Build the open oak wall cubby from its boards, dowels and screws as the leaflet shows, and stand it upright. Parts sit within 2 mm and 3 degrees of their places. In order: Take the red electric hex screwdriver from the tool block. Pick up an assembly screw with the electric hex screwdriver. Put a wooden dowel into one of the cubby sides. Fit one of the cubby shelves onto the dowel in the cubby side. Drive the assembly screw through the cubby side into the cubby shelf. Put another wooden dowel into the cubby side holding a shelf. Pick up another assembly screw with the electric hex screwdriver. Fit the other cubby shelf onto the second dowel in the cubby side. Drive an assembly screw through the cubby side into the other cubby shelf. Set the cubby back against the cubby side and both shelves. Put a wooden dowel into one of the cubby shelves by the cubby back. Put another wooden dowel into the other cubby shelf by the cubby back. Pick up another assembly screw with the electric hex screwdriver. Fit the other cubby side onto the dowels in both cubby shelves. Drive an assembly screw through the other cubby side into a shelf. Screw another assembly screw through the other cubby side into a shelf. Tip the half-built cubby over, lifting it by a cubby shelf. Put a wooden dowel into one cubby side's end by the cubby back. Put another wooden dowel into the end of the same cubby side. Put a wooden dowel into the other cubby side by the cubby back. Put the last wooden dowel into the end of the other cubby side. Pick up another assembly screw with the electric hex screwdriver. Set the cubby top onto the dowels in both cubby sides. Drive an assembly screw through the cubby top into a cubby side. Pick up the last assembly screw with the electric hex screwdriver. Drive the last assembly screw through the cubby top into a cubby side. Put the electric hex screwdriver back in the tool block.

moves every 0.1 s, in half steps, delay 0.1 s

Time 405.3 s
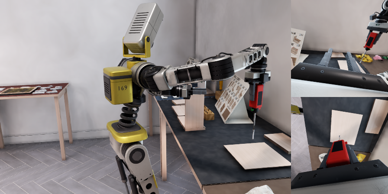C515 R619586534499600498589501546042e565541488 L577590599599501484484500401044e505602676

B489500537
R499496504 B487500552
R499498507 L499500504 B486499559
B486499558
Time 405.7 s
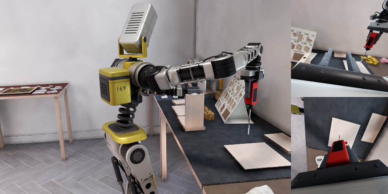C515 R619586551500600499582501557042e570541496 L568590609600500497497500400044e490602677

B488499550
B492500536
R501498498 B496500518
R501498496 L501502498
